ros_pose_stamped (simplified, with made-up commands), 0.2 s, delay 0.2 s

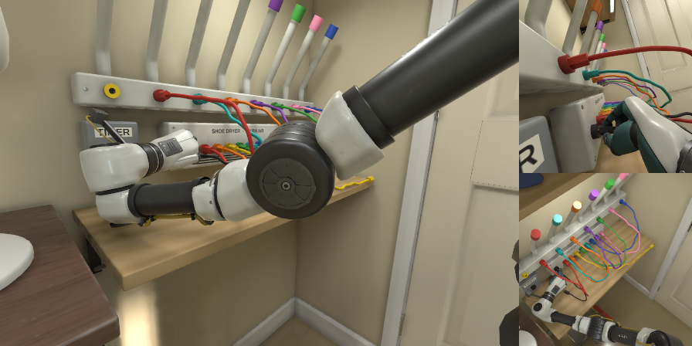R 516 -594 899, 15 -93 -35, -79 -33 52, 0, tips 4 43 121, 15 65 127, 7 45 62, -10 43 56, -22 42 51. Base. Camera 290 5 979, 6 -98 -20, -100 -7 3
pose: {position: {x: 0.5156, y: -0.5940, z: 0.8991}, orientation: {x: 0.753, y: -0.326, z: 0.311, w: 0.480}}
gripper: {position: 0.0000}
thumb: {thumb_x: 0.0044, thumb_y: 0.0428, thumb_z: 0.1210}
index: {index_x: 0.0146, index_y: 0.0654, index_z: 0.1272}
middle: {middle_x: 0.0069, middle_y: 0.0455, middle_z: 0.0625}
ring: {ring_x: -0.0103, ring_y: 0.0431, ring_z: 0.0557}
little: {little_x: -0.0220, little_y: 0.0422, little_z: 0.0506}
base: {forward: 0.0000, left: 0.0000, turn_left: 0.000}

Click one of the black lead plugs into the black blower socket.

pose: {position: {x: 0.5249, y: -0.5967, z: 0.8993}, orientation: {x: 0.751, y: -0.320, z: 0.321, w: 0.480}}
thumb: {thumb_x: 0.0173, thumb_y: 0.0672, thumb_z: 0.1099}
index: {index_x: 0.0225, index_y: 0.0257, index_z: 0.1090}
ring: {ring_x: -0.0107, ring_y: 0.0429, ring_z: 0.0563}
little: {little_x: -0.0216, little_y: 0.0422, little_z: 0.0506}
base: {forward: 0.0001, left: 0.0000, turn_left: 0.000}
